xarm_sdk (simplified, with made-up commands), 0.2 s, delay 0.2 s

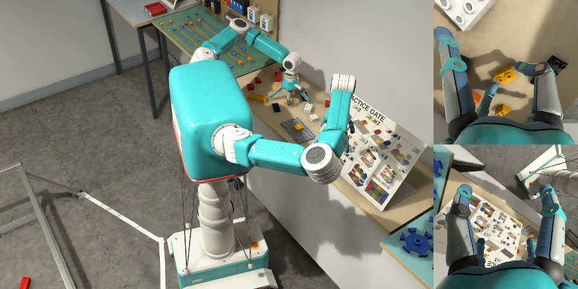R 383 -292 315, -1 0 -100, -15 99 0, 126, tips 0 -73 123, 72 0 123, 0 72 123, -72 0 123. L 465 320 20, 0 -1 -100, -47 -88 1, 44, tips 0 29 123, 93 0 112, 0 -29 123, -93 0 111. Base. Camera -237 -1363 1375, 14 73 -67, 97 -24 -5
right.set_servo_cartesian([383.4, -291.8, 315.2, 179.9, -0.4, -171.2])
right.set_gripper_position(850)
right.move_thumb(0.0, -72.6, 123.2)
right.move_index(72.4, 0.0, 123.3)
right.move_middle(0.0, 72.4, 123.3)
right.move_ring(-72.4, 0.0, 123.3)
left.set_servo_cartesian([464.5, 320.4, 20.4, 179.7, 0.0, -27.8])
left.set_gripper_position(296)
left.move_thumb(0.0, 28.7, 123.1)
left.move_index(92.8, 0.0, 111.6)
left.move_middle(0.0, -28.6, 123.3)
left.move_ring(-92.9, 0.0, 111.4)
base.move(0.0, 0.0, 0.0)

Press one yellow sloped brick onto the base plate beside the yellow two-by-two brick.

right.set_servo_cartesian([383.5, -291.8, 315.1, 179.9, -0.4, -171.2])
right.move_thumb(0.0, -72.5, 123.2)
right.move_index(72.3, 0.0, 123.3)
right.move_ring(-72.3, 0.0, 123.3)
left.set_servo_cartesian([464.4, 320.4, 20.6, 179.7, 0.0, -27.8])
left.set_gripper_position(223)
left.move_thumb(0.0, 23.7, 123.1)
left.move_index(96.8, 0.0, 108.6)
left.move_middle(0.0, -23.6, 123.3)
left.move_ring(-95.8, 0.0, 108.7)
